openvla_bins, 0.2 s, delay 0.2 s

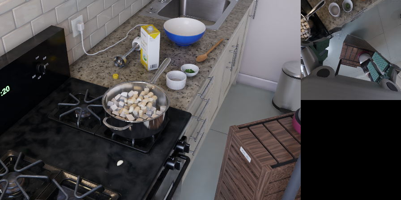R 350 -371 1232, -2 79 61, 94 -19 28, 112. Camera 879, 2 -79 -61

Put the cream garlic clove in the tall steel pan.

123 134 126 130 124 127 164
